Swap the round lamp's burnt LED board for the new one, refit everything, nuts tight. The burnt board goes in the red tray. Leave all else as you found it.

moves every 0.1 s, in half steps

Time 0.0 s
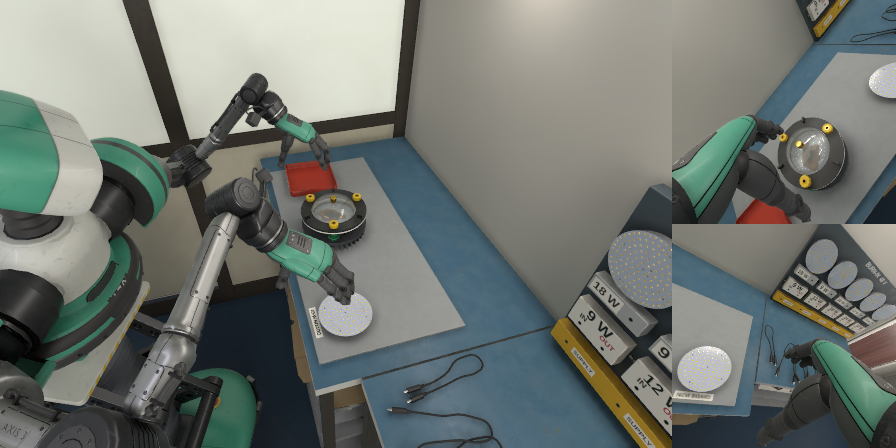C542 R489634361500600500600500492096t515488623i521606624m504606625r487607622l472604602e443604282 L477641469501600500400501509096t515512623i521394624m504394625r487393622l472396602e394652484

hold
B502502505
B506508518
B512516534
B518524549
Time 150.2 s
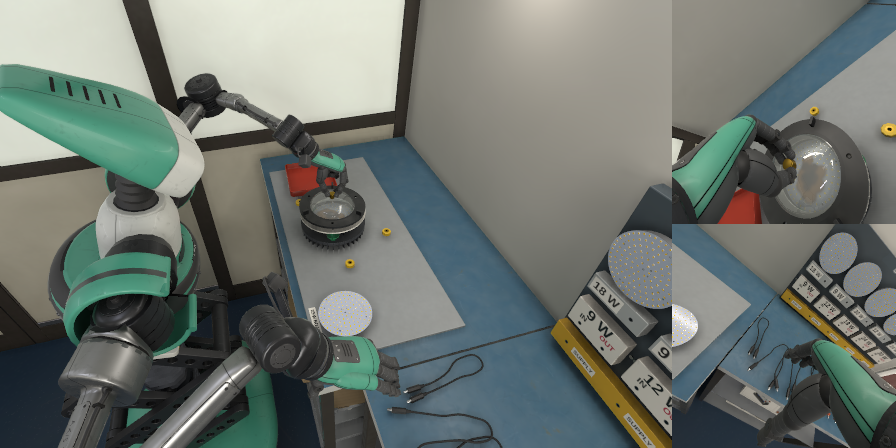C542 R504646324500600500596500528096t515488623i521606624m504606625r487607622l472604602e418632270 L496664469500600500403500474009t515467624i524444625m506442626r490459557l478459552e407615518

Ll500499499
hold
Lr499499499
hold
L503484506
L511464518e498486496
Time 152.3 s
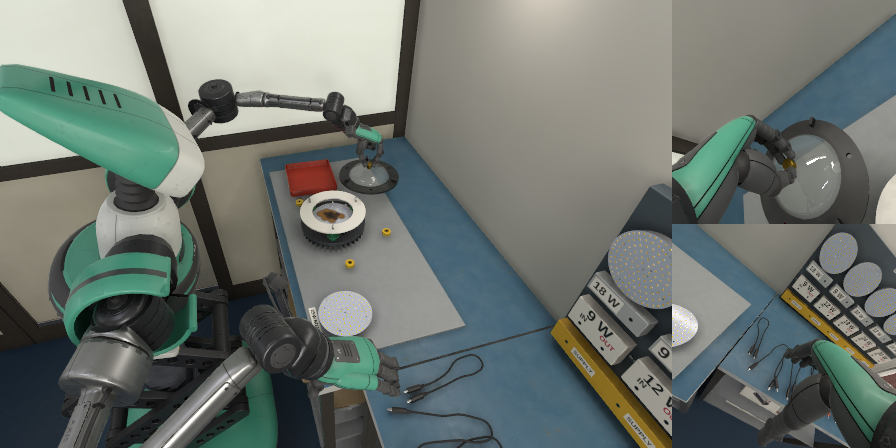C542 R504646324500600500596500527096t515488623i521606624m504606625r487607622l472604602e418632270 L525667509503600500403503474009t515467624i524444625m506442626r490457556l478458551e415618516

L498518499
L498518499
L498520499
L498520499
L498518499
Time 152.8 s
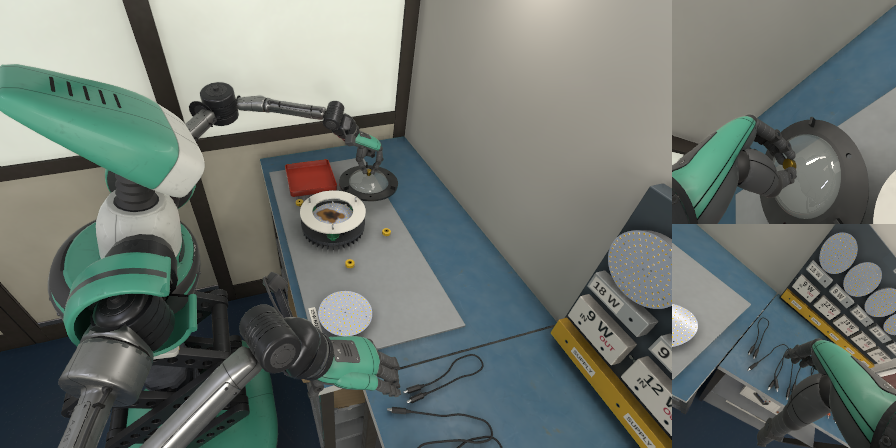C542 R504646324500600500596500528096t515488623i521606624m504606625r487607622l472604602e418632270 L524673509503600500403503474009t515467624i524444625m506442626r490457556l478458551e415621516

L500518500e503502499
L500518500t500486496i499505498m500511495e503502499
L498518499e503500499
L498520499
L499518497
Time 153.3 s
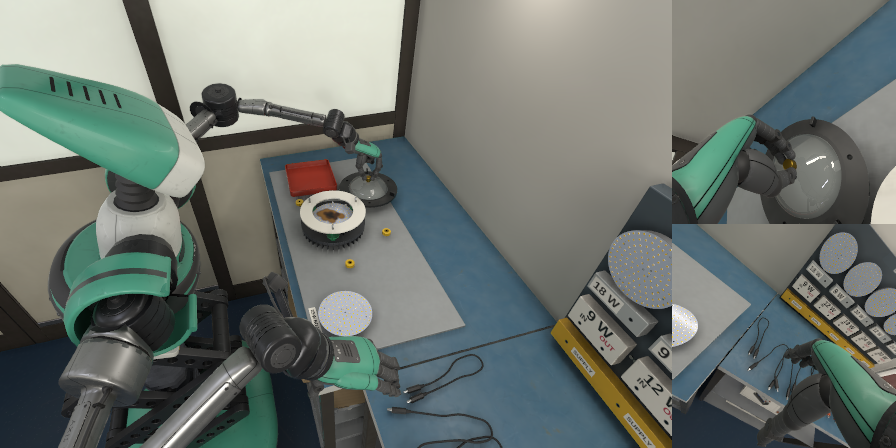C542 R504646324500600500596500528096t515488623i521606624m504606625r487607622l472604602e418632270 L525679509503600500403503474009t515468624i524445625m507443626r490457556l478458551e416621516

L498520499
L500518500
L500518500
L498514499
hold
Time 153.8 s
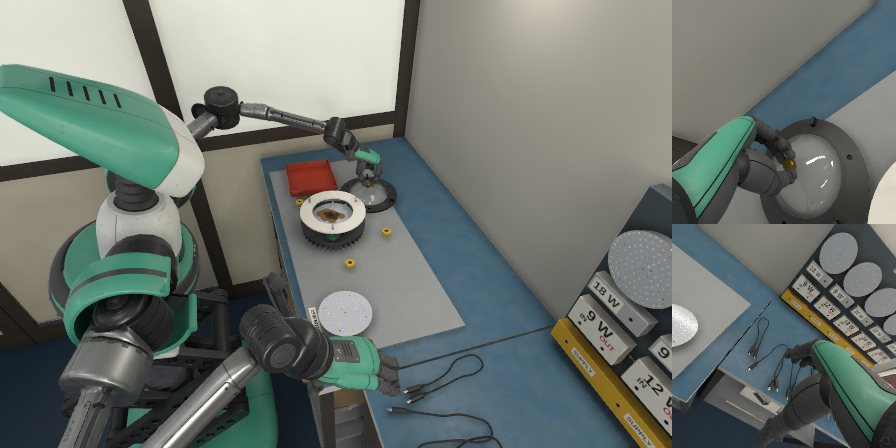C542 R504646324500600500596500528096t515488623i521606624m504606625r487607622l472604602e418632270 L525685509503600500403503474009t515468624i524445625m507443626r490457556l478458551e417623516

hold
hold
L500498500
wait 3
L500500500t500488496i499503499m499509495
Lt500495499i500501500m499503499
Lt500501500i500499500m500499500
Lt500501500i500499500m500499500
Lt500502500i500498500m501498500
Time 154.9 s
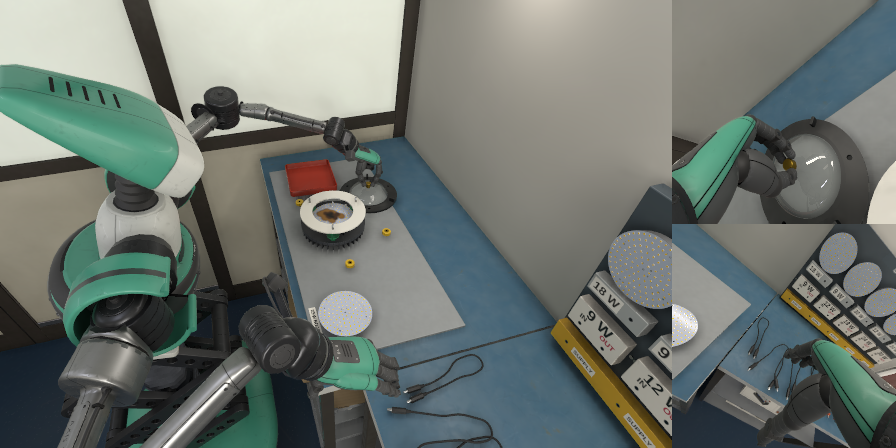C542 R504646323500600500596500528096t515488623i521606624m504606625r487607622l472604602e418632270 L525685509503600500404503474012t515469625i524443625m507441626r490457556l478458551e417623516

Lt500502500i500498500m500498500
Lt500505500i500494500m500494500r500500501l500500501
Lt500509500i500488500m500489500r500501502l501502503
Lt500507500i500488500r500502506l501503504
Lt500503500r500501504l501502505
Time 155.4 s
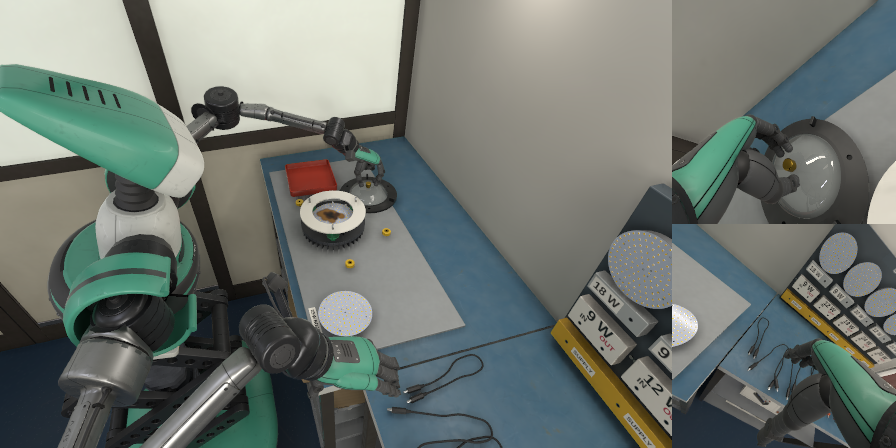C542 R504646324500600500596500528096t515488623i521606624m504606625r487607622l472604602e418632270 L525685509503600500403503474033t515478625i524430625m507430626r490459560l479461554e417623516

Lm499498499l500501504
Lr500500502l500500503
L500498500i499500500r500500502
L498488499r500500502l501500502
L497478501r500500502
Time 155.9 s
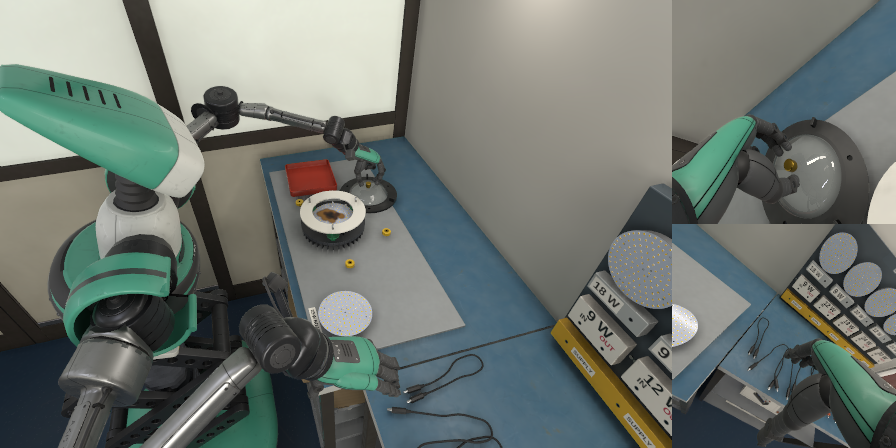C542 R504646324500600500596500528096t515488623i521606624m504606625r487607622l472604602e418632270 L525683509503600500404503474034t515478625i523429625m506429625r490459564l479461559e416623516

L499474502r500500502
L500474500
L501482498r500501501
Lr500501501
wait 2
Lt500501500i500499500
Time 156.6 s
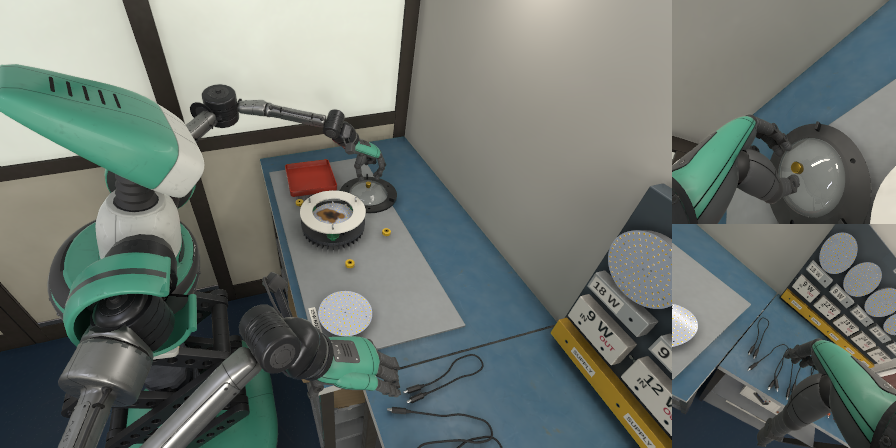C542 R504646324500600500596500528096t515488623i521606624m504606625r487607622l472604602e418632270 L525679509503600500403503474034t515478625i523429625m506429625r490460566l479461559e416622516

Lt500507501i499491502m499509495
Lt500519502i496479502m499521481
Lt500528500i493471499m500527461
Lt500527497i494476496m501518461
Li496487496m501505472
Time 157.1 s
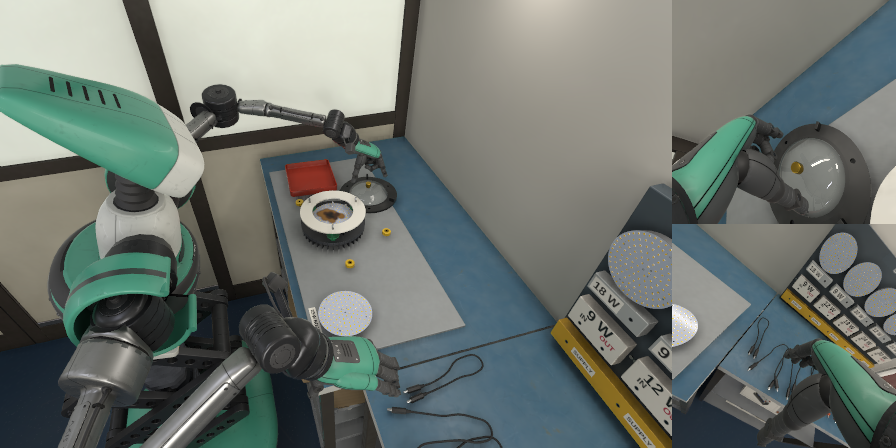C542 R504646324500600500596500528096t515488623i521606624m504606625r487607622l472604602e418632270 L525679509503600500403503474065t515508624i517398625m506457583r490460566l479461559e416622516

Lm501500488
Lm500500495
Lm500500498
Rm500499500
Ri498500500m500488501r500494501l500499500
Ri496500500m500457488r500467498l502482507
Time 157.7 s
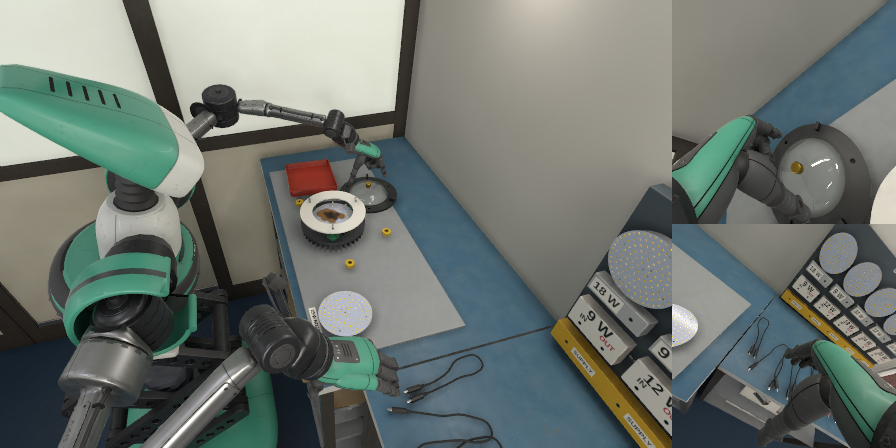C542 R504646324500600500596500528096t515488623i520606624m504598626r487602622l472603603e418632270 L525679509503600500403503474070t515512623i516399625m506457574r490460566l479461559e416622516

Ri495500500m501442464r502439474l505451500
Rm502457455r502446453l507438474
Ri498500500m502481466r504471452l505458454
Rm501496486r502495473
Rm501498493r500499489l501500481
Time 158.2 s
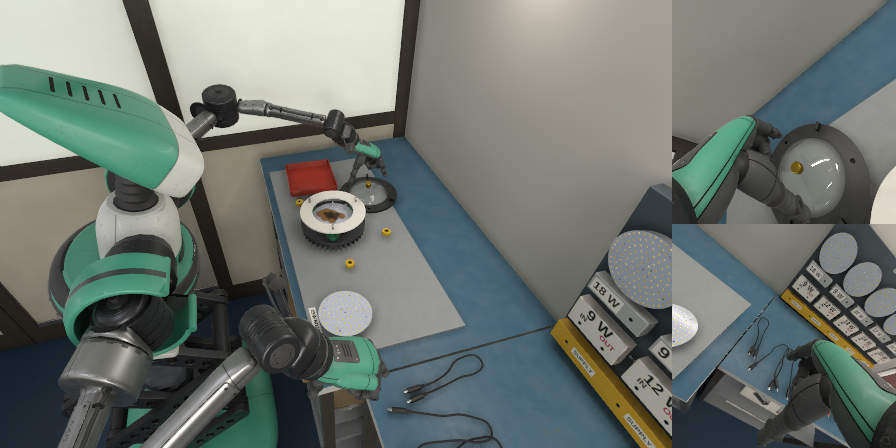C542 R504646324500600500596500527071t515488623i516605624m506544579r490540571l478539567e418632270 L525679509503600500403503474070t515512623i516399625m506457574r490460566l479461559e416622516

Rm500500495r500500495l501500493
hold
R501498505503498499500
R503498515505496499500
R504498528510492499500
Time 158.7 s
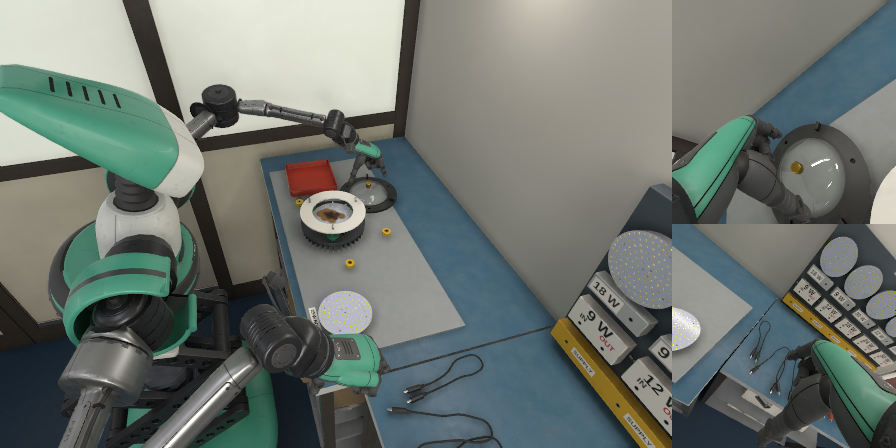C542 R505646326501600503596498529072t515488623i515606624m506544574r490540566l479539560e419632270 L525679509503600500403503474070t515512623i516399625m506457574r490460566l479461559e416622516

R505496540514488499500
R506494552519486499500
R507492564523484500500
R505488575528482500500
R503482583533482499500
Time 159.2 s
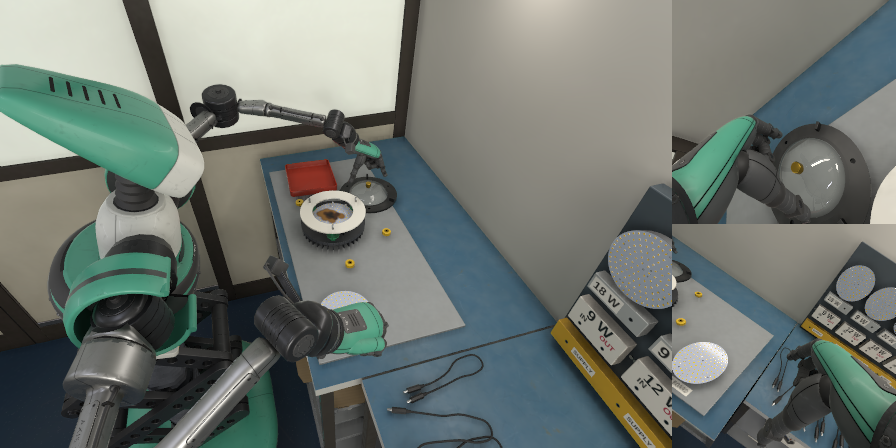C542 R506644344499597524590491542072t515488623i515606624m506544574r490540566l479539560e424631270 L525679509503600501403503474070t515512623i516399625m506457574r490460566l479461559e416622516

R500476591539480500500
R499468597545480503500
R497460600549482503500
R497452600554484506500
R498444598558486511500
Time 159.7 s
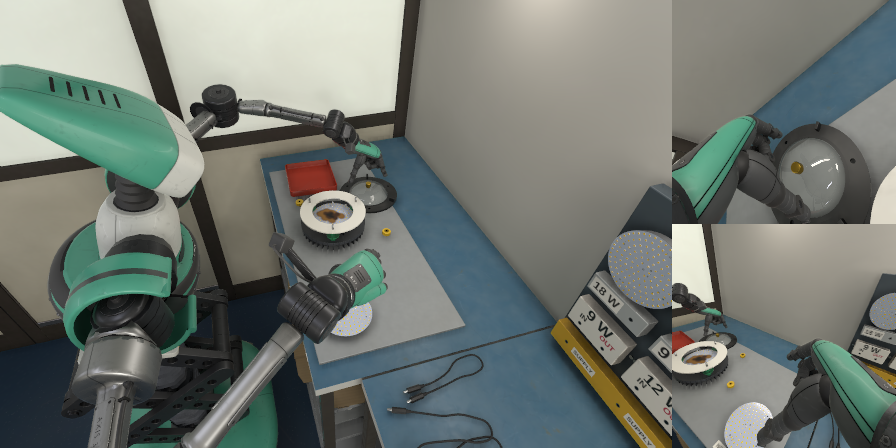C542 R505633371488578562583474549072t515488623i515606624m506544574r490540566l479539560e434630271 L525679509503600501403503474070t515512623i516399625m506457574r490460566l479461559e416622516

R500436595562490513500
R505432586564496517500
R516428576566500522500
R526428566567506528500
R542438555568514535500
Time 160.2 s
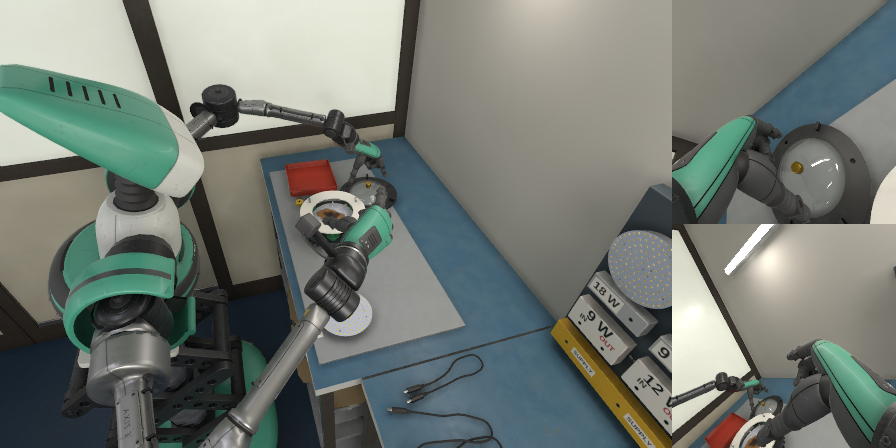C542 R509613394478527594589467531072t515488623i515606624m506544574r490540566l479539560e447629276 L525679509503600501403503474070t515512623i516399625m506457574r490460566l479461559e416622516

R558450543564520542500
R571468532560526549500
R584492523554532555500e553514533
R592524517546536559500e554518538
R594560513537542568500e551520539
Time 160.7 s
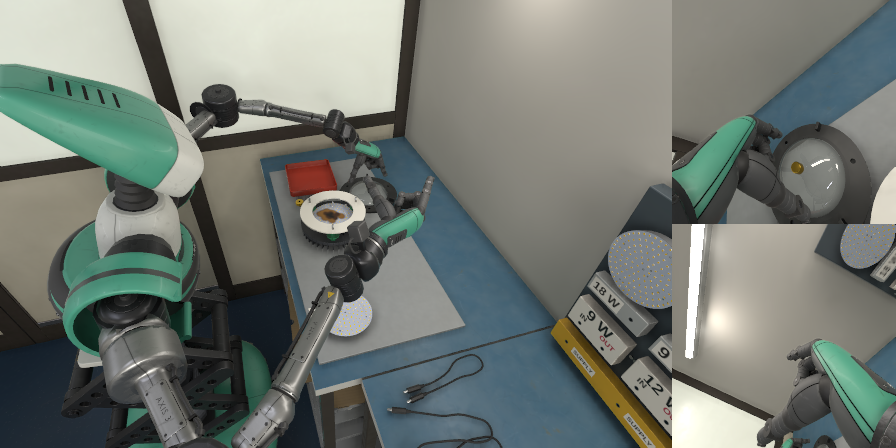C542 R532609401506474596600508496072t515488623i515606624m506544574r490540566l479539560e461632284 L525679509503600501403503474070t515512623i516399625m506457574r490460566l479461559e416622516

R588596512527544573500e551522544
R574626513515546578500e551522548
R551650523505544582500
R521646547497536581500e562504573
R498598580490520568500e567472588
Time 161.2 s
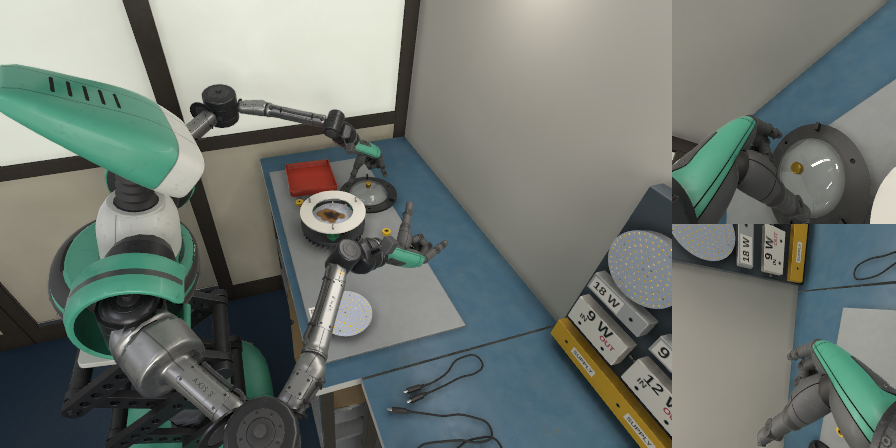C542 R547644409556491583563570466072t515488623i515606624m506544574r490540566l479539560e475637298 L525679509503600501403503474070t515512623i516399625m506457574r490460566l479461559e416622516

R485534598489508547500e561440594
R482494594487504530500e548420593 L497500501
R480478581486504520500e530406587
R482472566484508516500e514396587
R490468550489520519500e501396586 Le500500500
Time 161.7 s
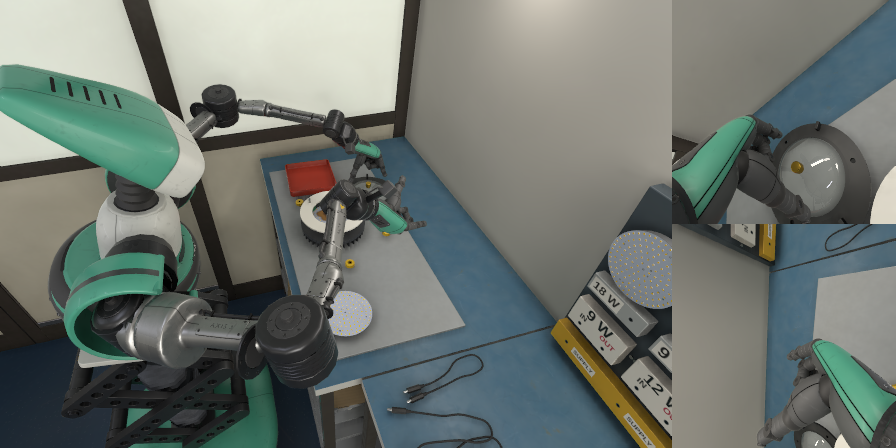C542 R543643431561514578542578453072t515488623i515606624m506544574r490540566l479539560e486616323 L524679509503600501404503474070t515512623i516399625m506457574r490460566l479461559e416622516

R498476527511542537500e493420579
R501494510537562556500e496458562
R498514499554572566500e503492543
R490524497557574568500e507510532
R480530498553572568500
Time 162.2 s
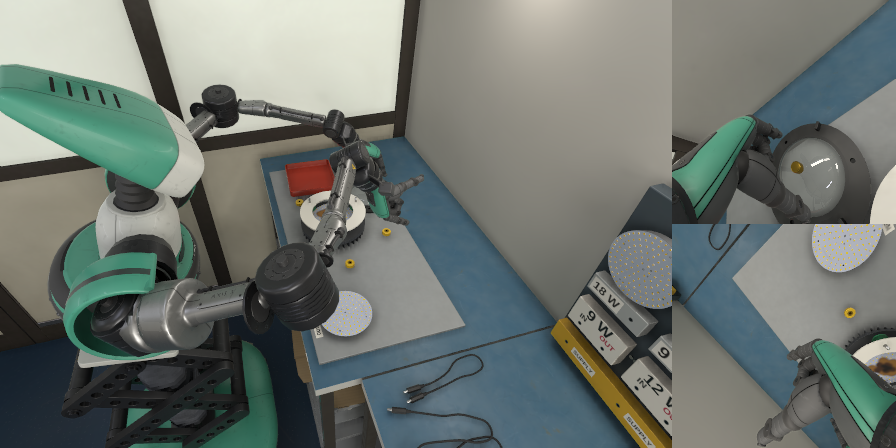C542 R543645431585532541472595484072t515488623i515606624m506544574r490540566l479539560e486606338 L524679509503600501403503474070t515512623i516399625m506457574r490460566l479461559e416622516

R471530502548570568500
R466524506542568566500
R461520507534564564500
R460514509528560563500
R459508511525556561500
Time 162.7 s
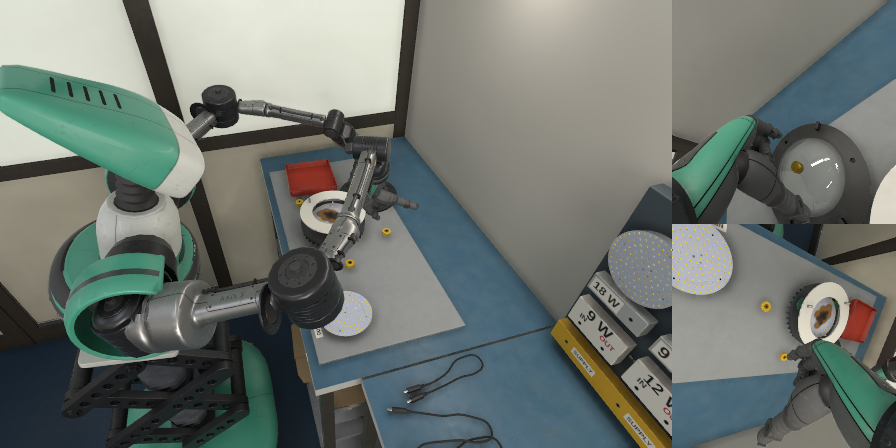C542 R533652431572569511433563539072t515488623i515606624m506544574r490540566l479539560e488613343 L524679509503600500404503474070t515512623i516399625m506457574r490460566l479461559e416622516

R458504513521550559500
R460498514516544556500
R462494513512540551500
R467490513509534547500
R471488511507530543500
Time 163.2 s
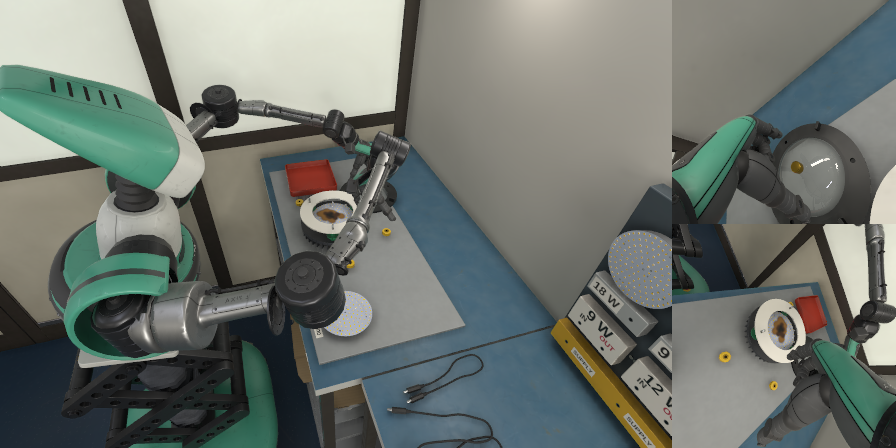C542 R520652435527596500437518576072t515488623i515606624m506544574r490540566l479539560e489618346 L524679509503600500403503474070t515512623i516399625m506457574r490460566l479461559e416622516

R476488509504526537500
R480488507502520532500
R483490506504516525500
R488492505502512520500
R492492502501508514500
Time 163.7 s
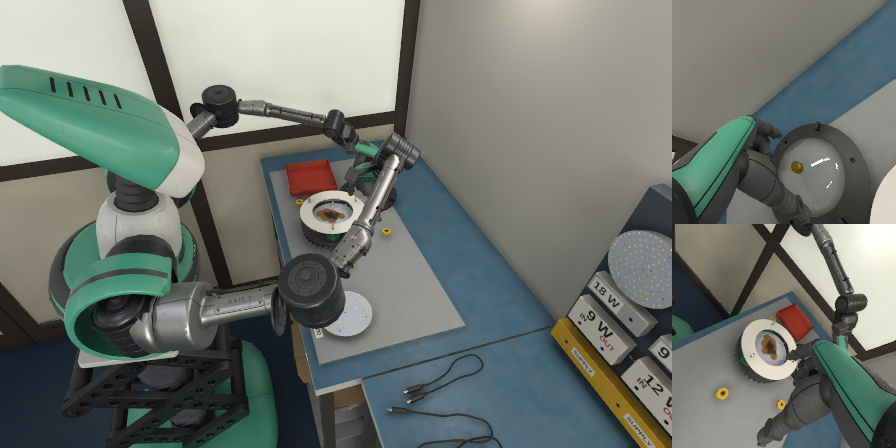C542 R515650437502600500448501585072t515488623i515606624m506544574r490540566l479539560e490621347 L524679509503600500403503474070t515512623i516399625m506457574r490460566l479461559e416622516

R495496501500504507500
R497498501501502503500
hold
hold
hold
R497496505t500505501i500495501 L497476498t500495501i499505500
